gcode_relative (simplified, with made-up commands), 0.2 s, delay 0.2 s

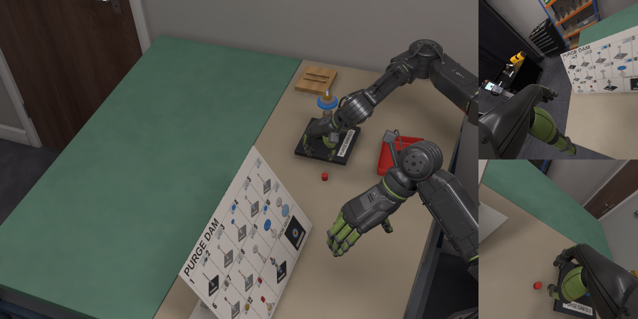R 457 -435 93, 0 0 -100, 71 -70 0, 38, tips 15 20 124, 24 73 126, 7 73 125, -10 40 66, -21 39 60. L 525 75 365, 0 0 -100, -100 0 0, 96, tips 15 12 123, 21 -106 124, 4 -106 125, -13 -107 122, -28 -104 102. Base. Camera 838 887 1459, -8 -71 -70, -97 21 -10

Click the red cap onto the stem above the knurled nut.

T1 G91 G1 X-0.5 Y1.5 Z-12.1
